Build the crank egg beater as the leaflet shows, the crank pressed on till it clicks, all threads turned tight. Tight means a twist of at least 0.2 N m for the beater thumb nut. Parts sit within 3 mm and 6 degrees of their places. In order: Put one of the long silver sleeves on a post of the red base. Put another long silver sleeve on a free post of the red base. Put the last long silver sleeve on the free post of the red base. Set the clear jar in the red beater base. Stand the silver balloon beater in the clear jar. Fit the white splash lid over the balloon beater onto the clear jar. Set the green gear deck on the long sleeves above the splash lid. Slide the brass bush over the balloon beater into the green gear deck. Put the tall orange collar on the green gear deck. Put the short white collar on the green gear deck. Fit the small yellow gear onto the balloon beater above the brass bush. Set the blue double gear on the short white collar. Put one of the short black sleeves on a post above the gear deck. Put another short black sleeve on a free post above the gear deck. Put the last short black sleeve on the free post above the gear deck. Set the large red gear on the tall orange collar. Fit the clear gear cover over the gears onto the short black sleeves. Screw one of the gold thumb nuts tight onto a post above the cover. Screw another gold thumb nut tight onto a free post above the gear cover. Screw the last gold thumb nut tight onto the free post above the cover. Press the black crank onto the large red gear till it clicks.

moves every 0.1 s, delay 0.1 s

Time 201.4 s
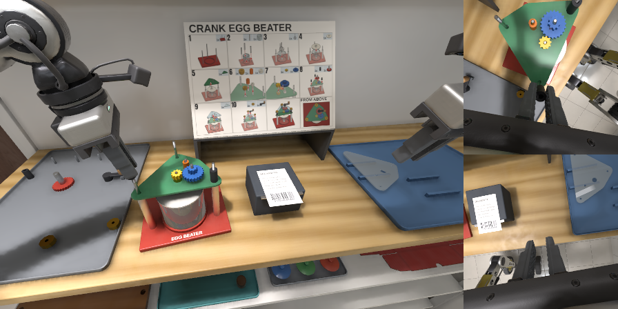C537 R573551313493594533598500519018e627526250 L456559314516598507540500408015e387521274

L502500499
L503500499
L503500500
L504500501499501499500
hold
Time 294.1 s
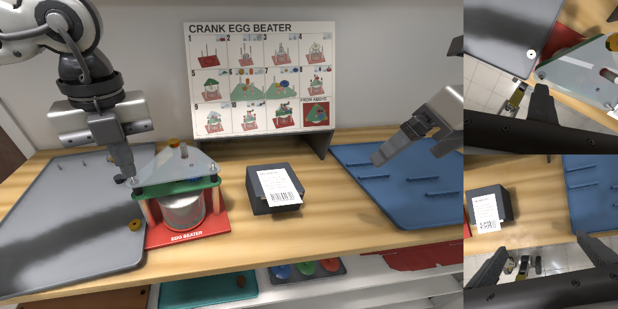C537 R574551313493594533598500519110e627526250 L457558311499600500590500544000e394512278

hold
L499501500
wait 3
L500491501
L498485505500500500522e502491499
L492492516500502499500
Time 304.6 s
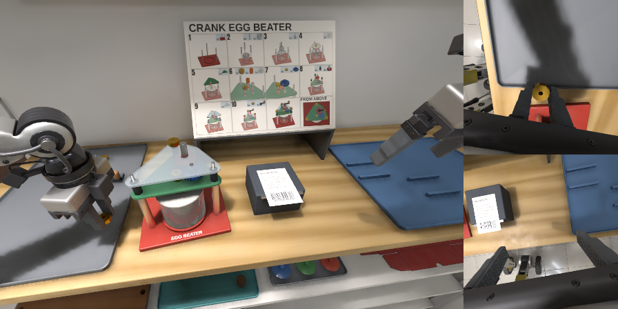C537 R574551313493594533598500519110e627526250 L434590310500600501509499600025e379528264

L522454485499532500500e507481508
L523456489500533500500e509480510
L525459495500531500500
L526462503499529500500
L527467513499527500500
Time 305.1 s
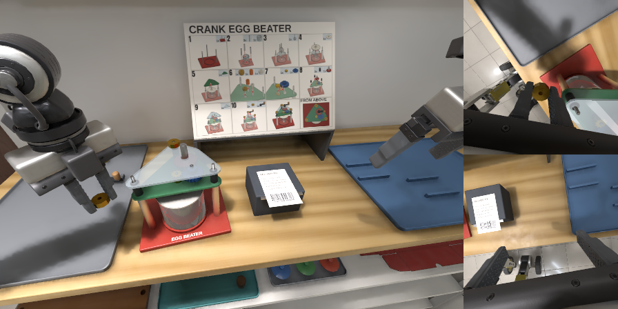C537 R574551313493594533598500519110e627526250 L446566304500600501562499578025e383518268

L526475520500525499500
L519492516500517499500
L510507508500508500500
L503509503500503500500
hold
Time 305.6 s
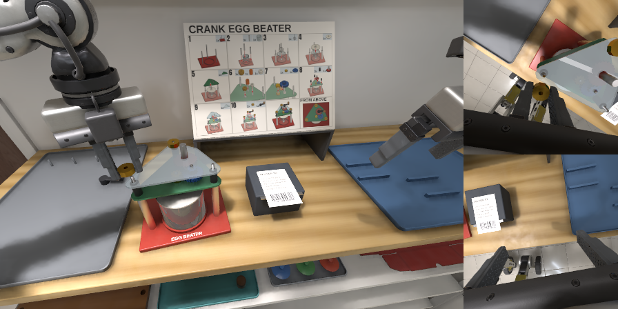C537 R574551313493594533598500519110e627526249 L457558311500600500586500551025e393514278

hold
hold
L497502505501500500500
L494504510
L495506508
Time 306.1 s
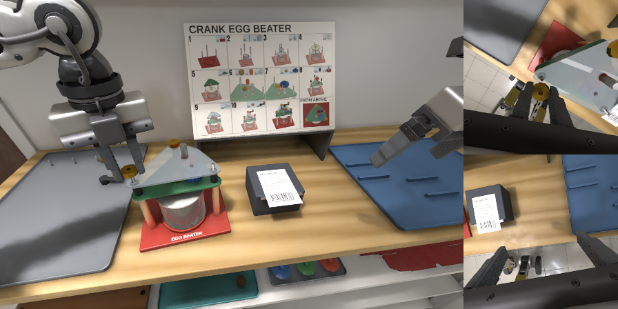C537 R574551313493594533598500519110e627526250 L456559312500600500587499550025e393514279

L497508504
L499507501
L500506500501500500500
L500506500
L500506500
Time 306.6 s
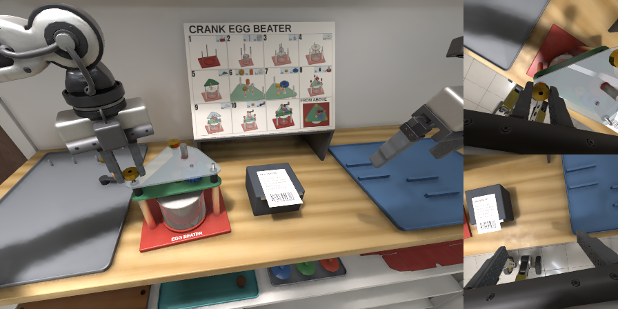C537 R574551313493594533598500519110e627526249 L455563314500600501587499550025e392516278

L500504500
hold
hold
L500501500500523500500
L500501500500546501500e500502501
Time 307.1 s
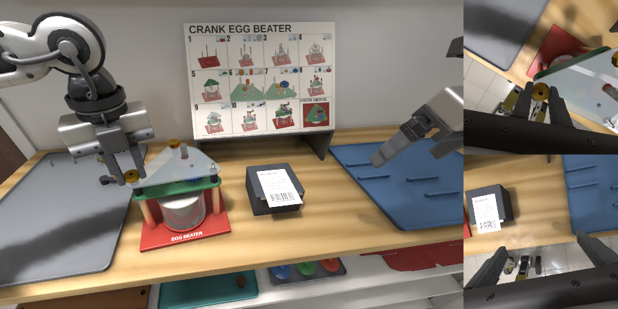C537 R574551313493594533598500519110e627526250 L455564314500600501588499547025e392517279

L500501500500554501500
L500501500500555501500
L500501500500556501500
L500501500500556501500
L500501500500555501500e501502501
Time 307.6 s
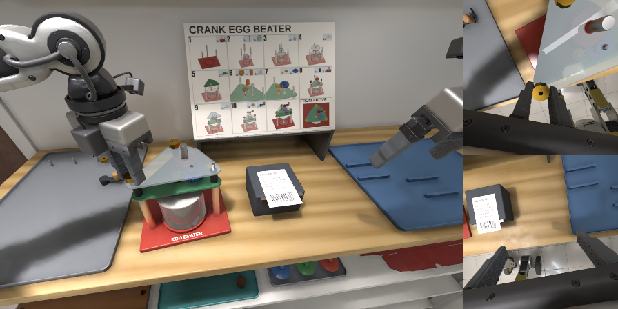C537 R574552313493594533598500519110e627526249 L455564314501600501586500450024e392520279

L500501500500555501500
L500501500500556501500
L500500500501556501500
L500500500501555501500
L500500500501555501500e499502500
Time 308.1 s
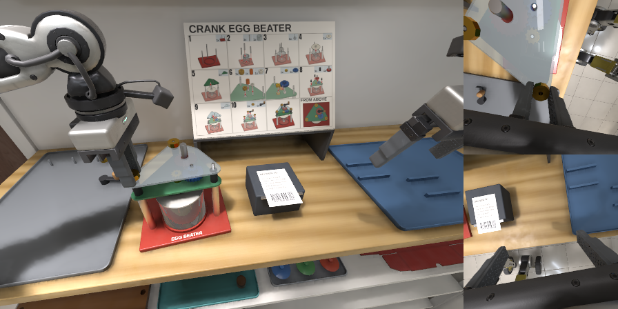C537 R574551313493594533598500519110e627526249 L455564314501600501501501400024e392522280

L500500500500556501500
L500500500500556501500
L500500500500555501500
L500500500500555501500
L500500500500555501500e499502500
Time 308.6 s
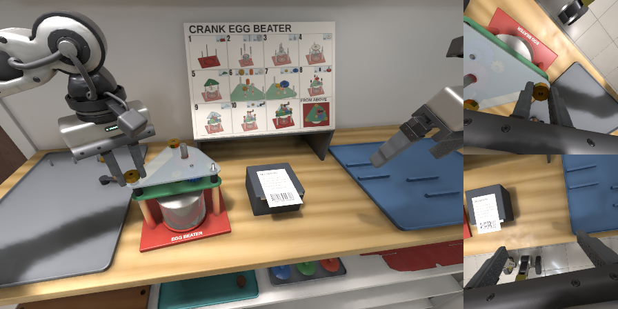C537 R574551313493594533598500519110e627526249 L455564314500600501415501447024e393524281

L500500500500555501500
L500500500500555501500
L500500500500556501500
L500500500501556502500
L500500500501552502500e499501500
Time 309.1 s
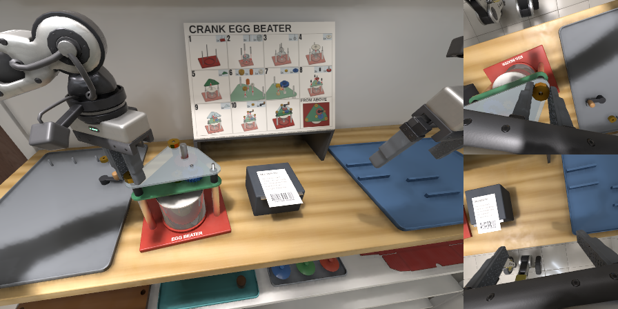C537 R574551313493594533598500519110e627526249 L455564314501600500411500546024e393526281

L500500500500532501500
L500500500500512501500
hold
hold
L500500500500500500511
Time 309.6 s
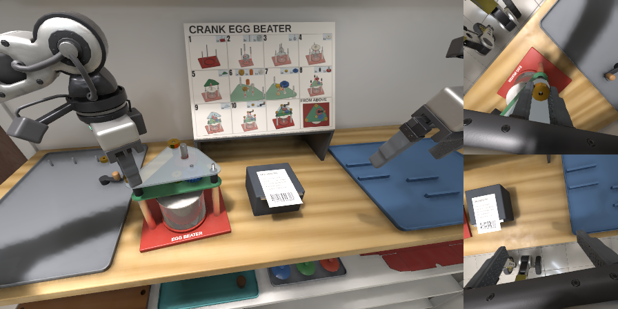C537 R574551313493594533598500519110e627526249 L455564314500600501436499577024e393527281

hold
hold
hold
L500500500500496500500
L500500500500477500500
L500500500500457500500
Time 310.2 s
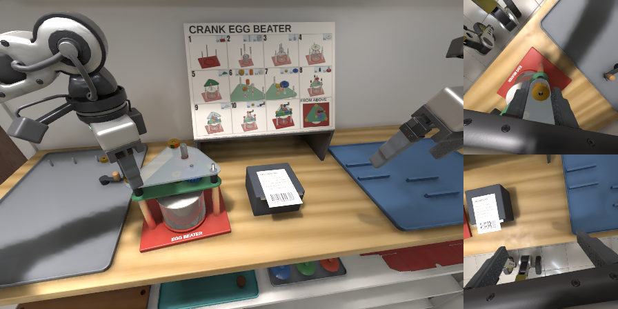C537 R574551313493594533598500519110e627526249 L455564314500600501434500575035e393527281

L500500500501448499500
L500500500501446499500e499495498
L500500500500446499500
L500500500500446499500
L500500500500446499500
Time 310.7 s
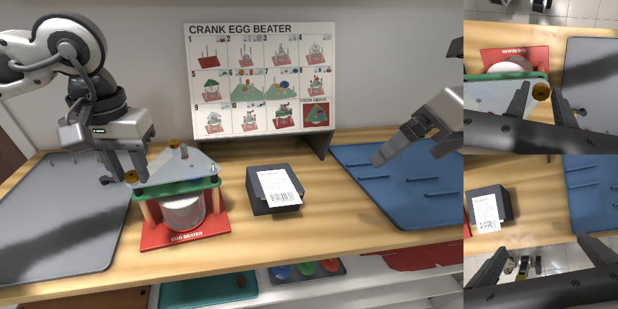C537 R574551313493594533598500519110e627526249 L455564314500600501400500494035e393525281

L500500500500446500500e500494499
L500500500500446500500
L500500500500446499500
L500500500500446499500
L500500500500446499500e499495498
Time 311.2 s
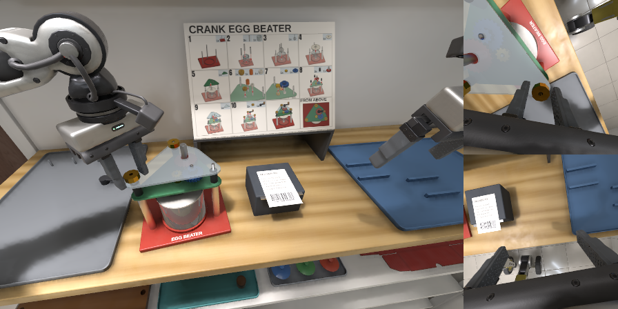C537 R574551313493594533598500519110e627526249 L455564314500600501451501413035e392523280

L500500500500446499500
L500500500500445499500
L500500500500445500500
L500500500500446500500e499494498
L500500500500446499500
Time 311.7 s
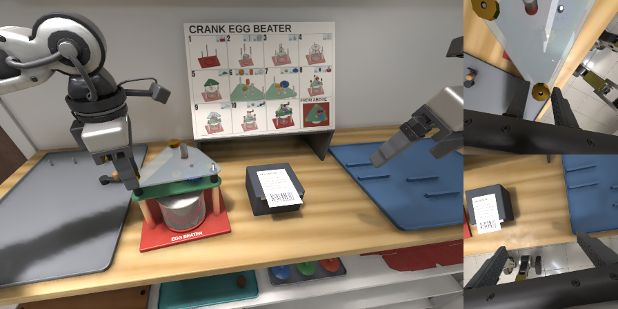C537 R574551313493594533598500519110e627526249 L455564314500600501549501413035e392521280

L500499500500446499500
L500500500500446500500
L500500500500446500500e500493498
L500500500500446500500
L500500500500446499500
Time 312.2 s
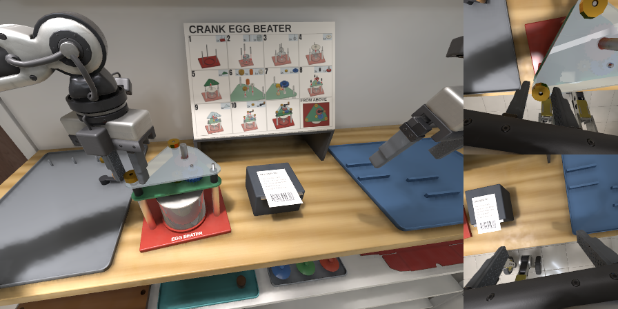C537 R574551313493594533598500519110e627526249 L455564314500600501600500494035e392518279

L500500500500446499500
L500500500500446500500e500493498
L500500500500446500500
L500500500500446499500
L500500500500446499500
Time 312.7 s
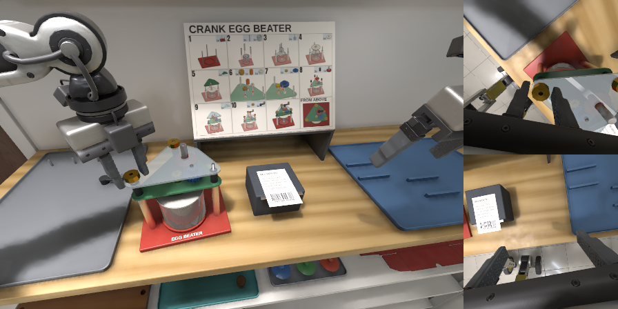C537 R574551313493594534598500519110e627526250 L455564314500600501558499581035e392515278

L500500500500449500500
L500500500500468500500
hold
L500500500500498500500
hold
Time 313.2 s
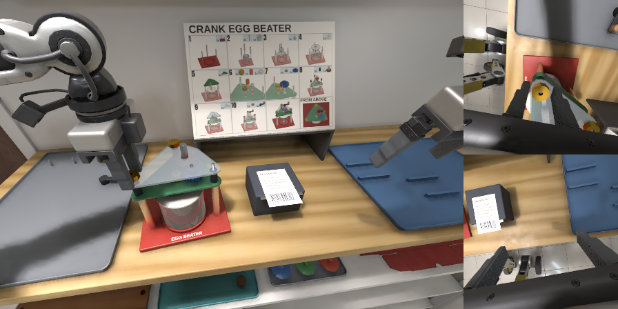C537 R574551313493594533598500519110e627526250 L455564314500600501493499600035e392514278

hold
L500500500500501500465
hold
hold
hold
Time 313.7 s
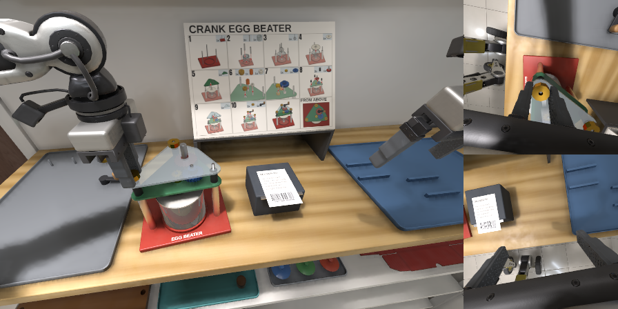C537 R574551313493594533598500519110e627526250 L455564314500600501493499600025e393514278

L500500500500503500500
L500500500500522500500e500500500
L500500500500543500500
L500500500500553500500
L500500500500554501500
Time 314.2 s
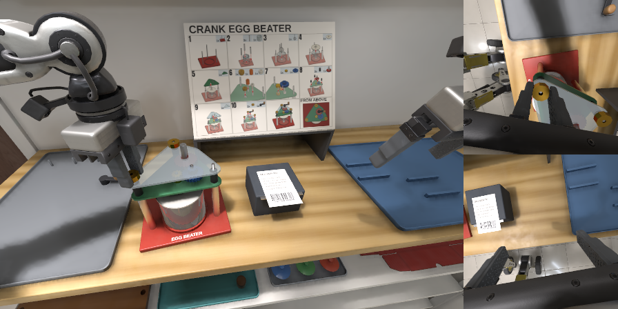C537 R574551313493594534598500519110e627526250 L455564314500600501525499597024e392515278

L500500500500554501500e500503501
L500500500500555501500
L500500500500555501500
L500500500500555501500
L500500500500554501500
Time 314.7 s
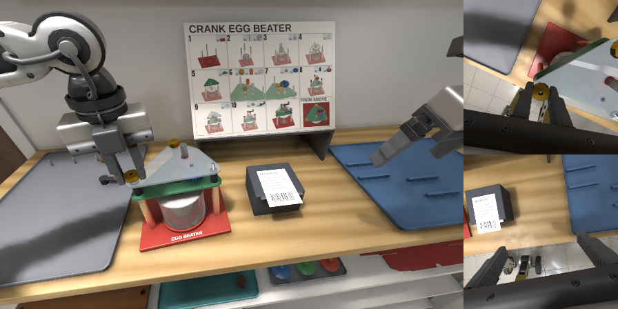C537 R574551313493594533598500519110e627526250 L455564314500600501596499530024e392517279

L500500500500554501500e500502501
L500500500500555501500
L500500500500555501500
L500500500501555501500
L500500500501554501500
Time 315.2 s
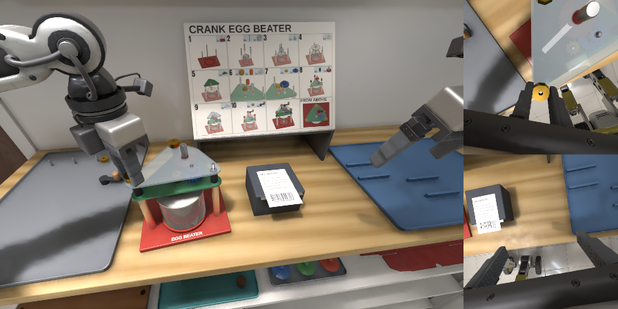C537 R574551313493594533598500519110e627526249 L455564314501600500568500427024e392521280

L500500500501554501500e501501501
L500500500501555501500
L500500500501555501500
L500500500501555501500
L500500500501555501500
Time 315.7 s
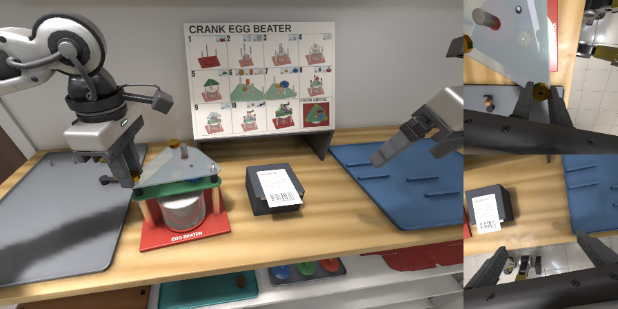C537 R574551313493594533598500519110e627526249 L455564314501600501484501401024e392522280

L500500500500554501500e500503501
L500499500500554501500
L500499500500555501500
L500499500500555501500
L500499500500554501500e501500501
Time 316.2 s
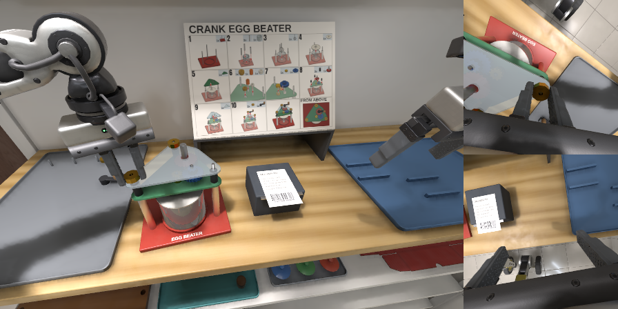C537 R574551313493594533598500519110e627526249 L455564314500600501404501471024e393526281

L500499500501554501500
L500499500501555501500
L500499500500555501500
L500499500500551501500
L500499500500532501500
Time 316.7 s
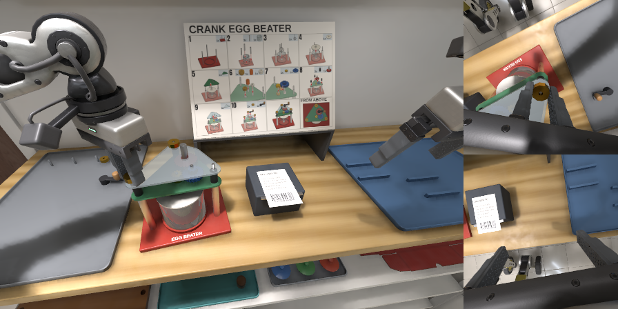C537 R574551313493594533598500519110e627526249 L455564314501600501419500558024e393527281

hold
L500499500501502501500
hold
hold
hold
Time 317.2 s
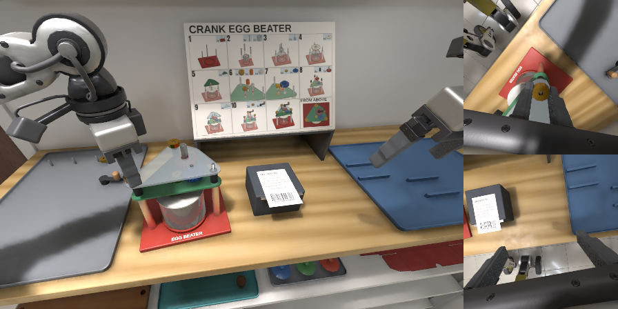C537 R574551313493594533598500519110e627526249 L455564314500600501439500579024e393528281

hold
hold
L500498500
hold
hold
L500498500500500500511
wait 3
L500501500500488501500
L500501500500466500500e500494499
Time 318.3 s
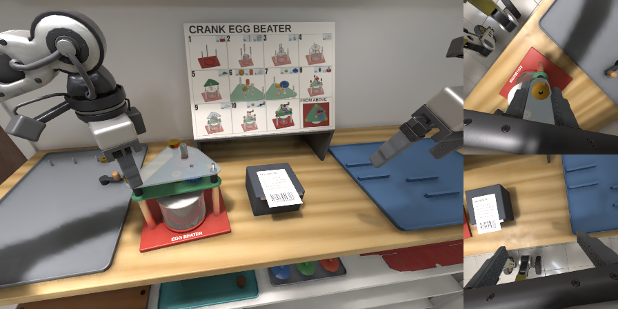C537 R574551313493594533598500519110e627526249 L455564314501600501439500579035e393528282

L500500500500451500500
L500500500500446500500
L500500500500446499500
L500500500500446499500
L500500499500446500500e500495499
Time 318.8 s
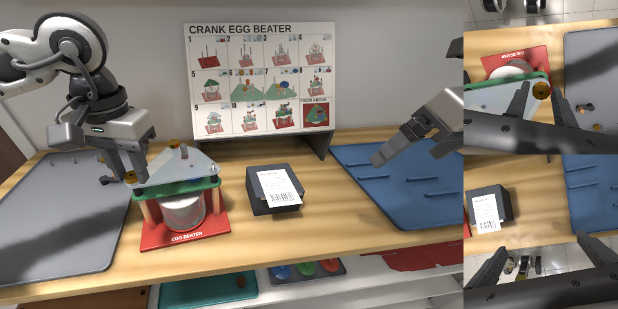C537 R574552313493594533598500519110e627526249 L455564314500600501400500508035e393526281

L500500500500446500500
L500500500500446499500
L500500500500446499500
L500500500500446499500e499495498
L500500500500446500500
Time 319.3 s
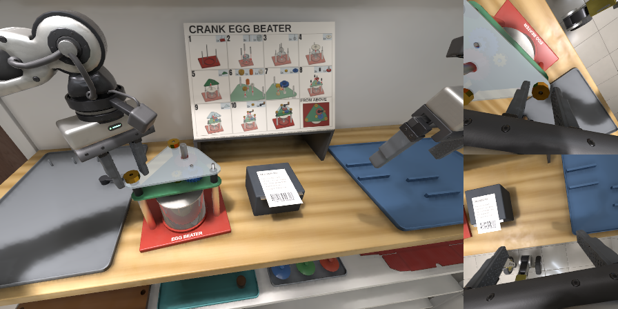C537 R574551313493594533598500519110e627526249 L455564314500600501448501414035e393523280

L500500500500446500500
L500500500500446500500
L500500500500445499500e499492497
L500500500501445499500
L500500500501446500500
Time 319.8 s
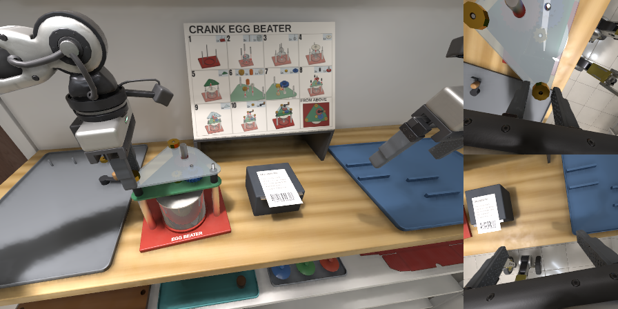C537 R574551313493594533598500519110e627526249 L455564314500600500536500407035e392521280

L500500500500446500500
L500500500500446499500
L500500500500446499500
L500500500500446500500e500493498
L500500500500446500500
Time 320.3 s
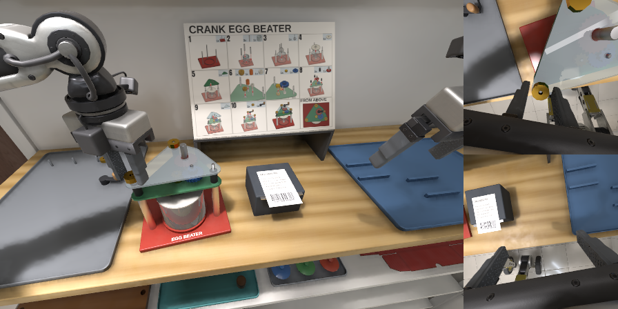C537 R574551313493594533598500519110e627526249 L455564314500600501598500481035e392519279

L500500500500446499500
L500500500500446499500
L500500500500446500500
L500500500500446500500e501491498
L500500500500446499500
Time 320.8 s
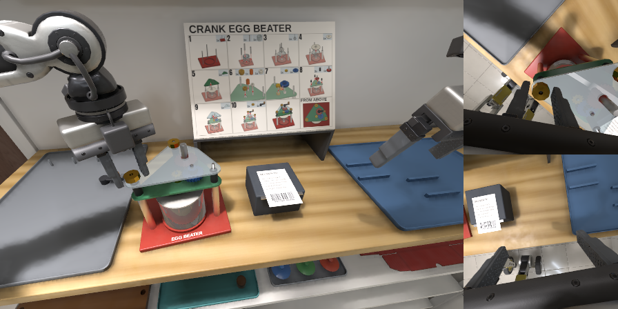C537 R574551313493594533598500519110e627526250 L455564314500600501561499579035e393515278

L500499500500446499500
L500500500500458500500
L500500500500479500500
hold
hold
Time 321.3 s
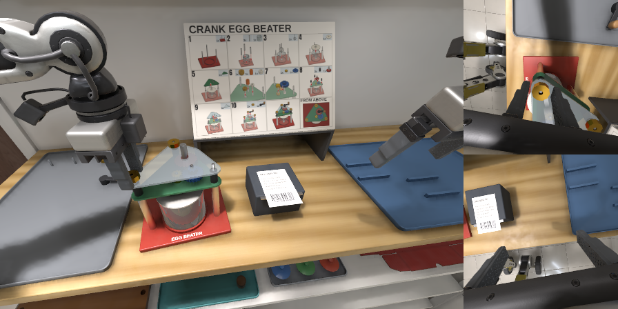C537 R574551313493594533598500519110e627526249 L455564314500600501497499600035e393513278

hold
hold
hold
L500501500
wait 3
L500500500500500500465
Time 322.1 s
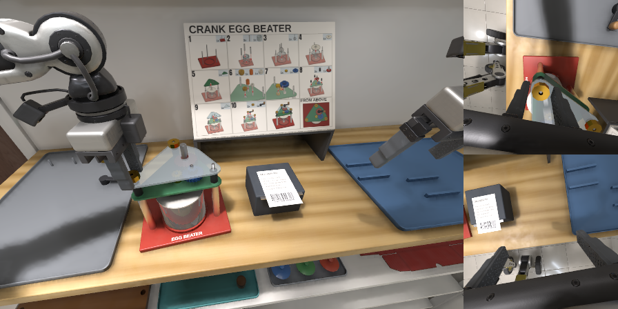C537 R574551313493594533598500519110e627526249 L455564314500600501497499600035e393513277

hold
hold
hold
L500500500500512500500
L500500500500533500500
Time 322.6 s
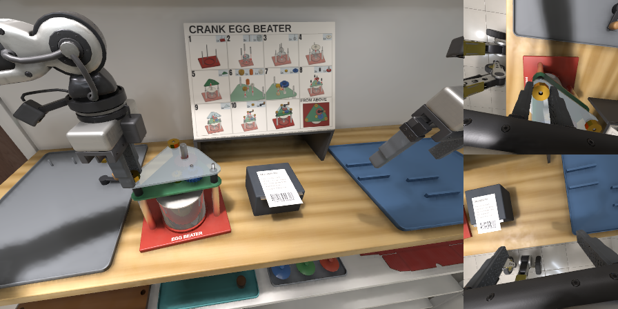C537 R574551313493594533598500519110e627526249 L455564314500600501503499600025e393514278

L500500500500548500500
L500500500500553501500
L500500500500554501500e500502501
L500500500500555501500
L500500500500555500500
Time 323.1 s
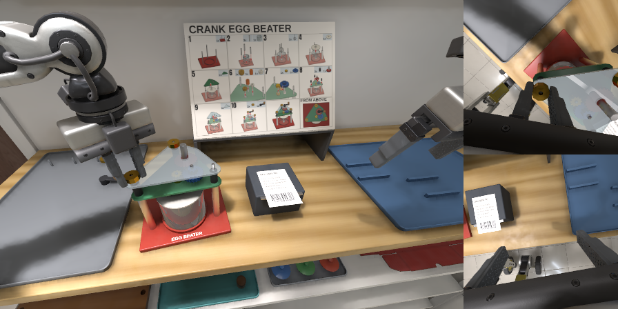C537 R574551313493594533598500519110e627526249 L455564314500600501578499563024e392516278

L500500500500554501500
L500500500500554501500
L500500500500554501500
L500500500500554501500e501501501
L500500500500554501500
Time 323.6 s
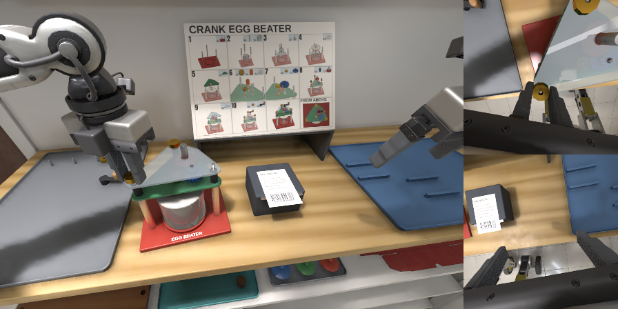C537 R574551313493594533598500519110e627526249 L455564314501600501595500468024e392519279

L500500500500554501500
L500500500500555501500
L500500500501555501500
L500500500501554501500
L500500500501554501500e501501501
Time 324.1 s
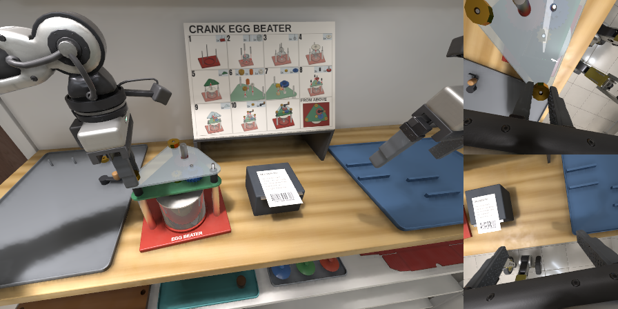C537 R574551313493594533598500519110e627526249 L455564314501600500513500401024e392522280

L500500500501554501500
L500500500501554501500
L500499500501555501500
L500499500500555501500
L500499500500554501500e501500501
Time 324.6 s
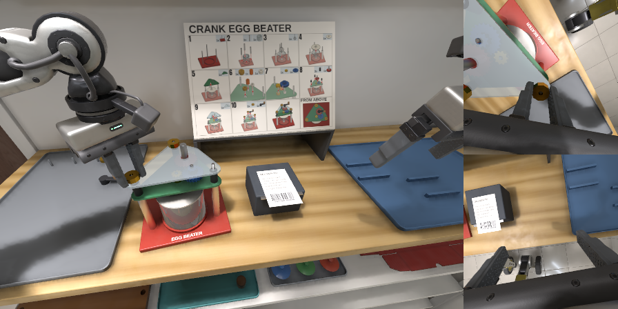C537 R574551313493594533598500519110e627526249 L455564314500600501423501437024e393524281

L500499500500554501500
L500499500500554501500
L500499500500554501500
L500499500500554501500
L500499500501554501500
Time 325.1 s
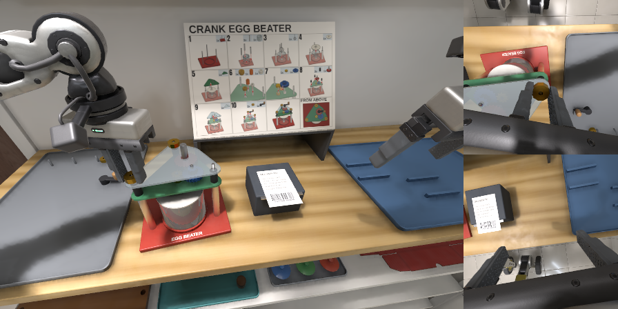C537 R574551313493594533598500519110e627526249 L455564314501600500402500522024e393526281

L500499500501554501500e501501501
L500499500500543501500
L500499500500521501500
hold
hold
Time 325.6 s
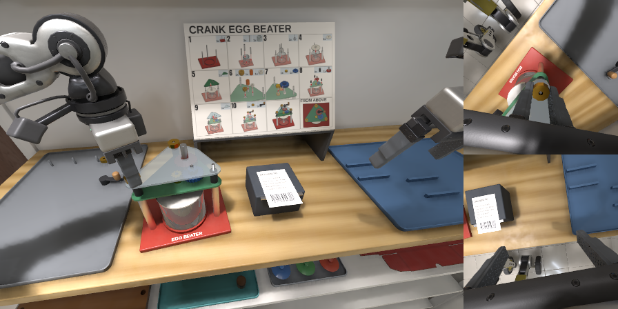C537 R574552313493594533598500519110e627526249 L455564314501600500438500579024e393527281

hold
hold
hold
L500498500
hold
hold
L500498500501500501511
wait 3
L500501500499488500500
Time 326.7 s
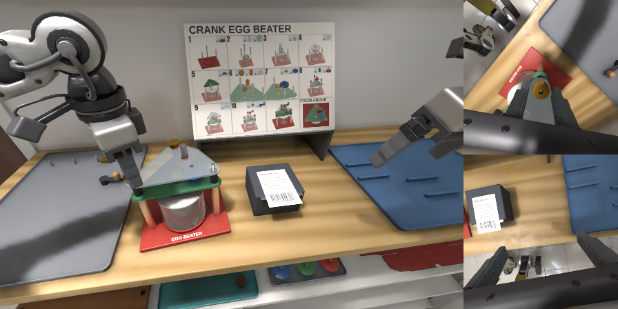C537 R574552313493594534598500519110e627526249 L455564314500600501438499579035e393527282

L500501500500467499500
L500500500500452499500
L500500500500447500500e500494499
L500500500500446500500
L500500500500445499500
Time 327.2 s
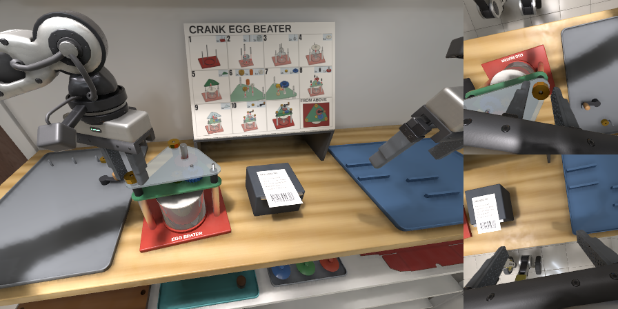C537 R574551313493594533598500519110e627526249 L455564314500600501402499519035e393526281

L500500499500445499500
L500500500500446499500
L500500500500446499500e500492498
L500500500500446500500
L500499500500446500500
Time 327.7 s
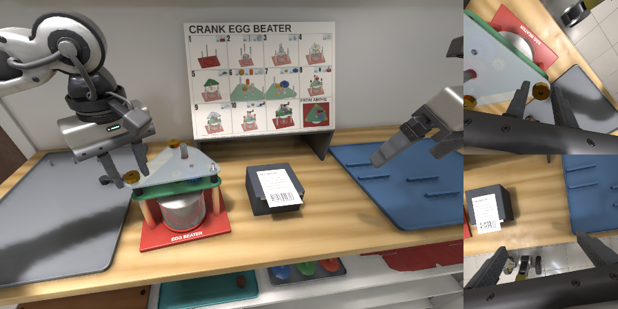C537 R574551313493594534598500519110e627526250 L455564314500600501440501420035e393523280

L500500500500446499500
L500500500500446499500
L500500500500446500500
L500500500500446500500e499494498
L500500500500446499500
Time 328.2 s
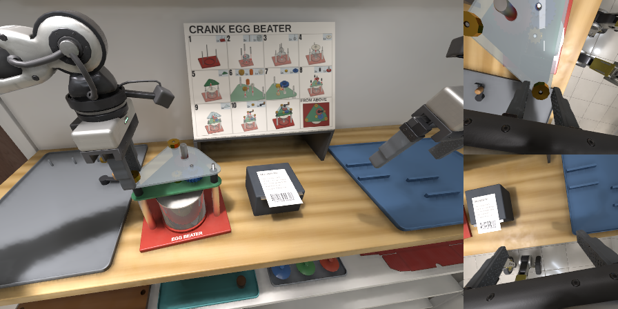C537 R574551313493594533598500519110e627526249 L455564314500600501526501403035e393522280

L500500500500446499500
L500500500500445500500
L500500500500445500500e500493498
L500500500500446500500
L500500500500446500500
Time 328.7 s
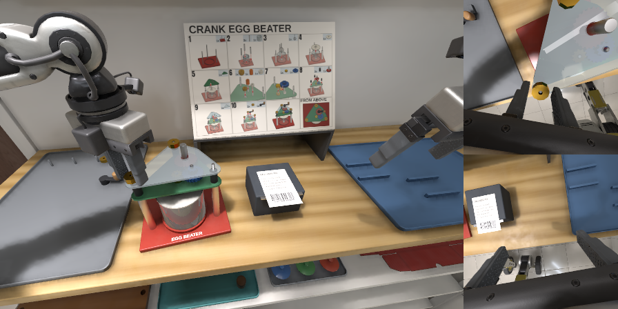C537 R574551313493594533598500519110e627526249 L455564314500600501596500471035e392519279

L500500500500446500500
L500500500501446499500
L500500500501446499500e500493497
L500500500500446500500
L500499500500446500500
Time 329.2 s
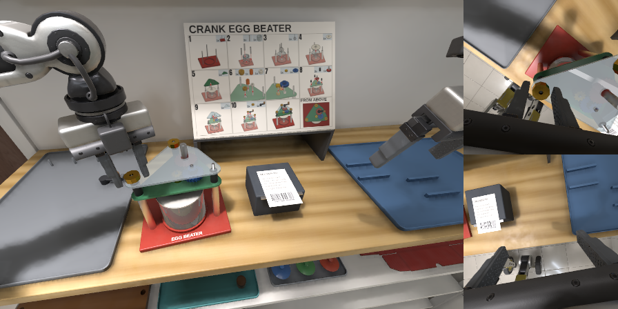C537 R574551313493594533598500519110e627526250 L455564314500600501575499566035e392516278

L500500500500446499500
L500500500500446499500
L500500500500458500500
L500500500500479500500
hold
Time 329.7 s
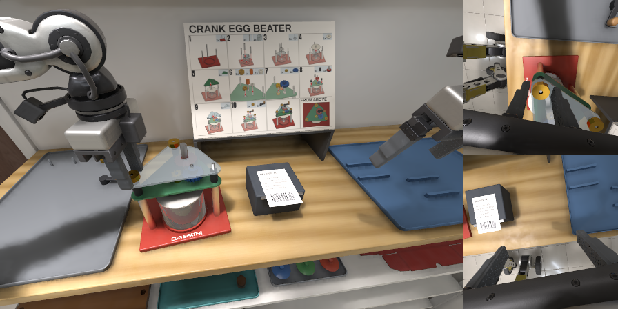C537 R574551313493594533598500519110e627526250 L455563314500600501498499600035e393514278

hold
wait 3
L500501500
hold
hold
hold
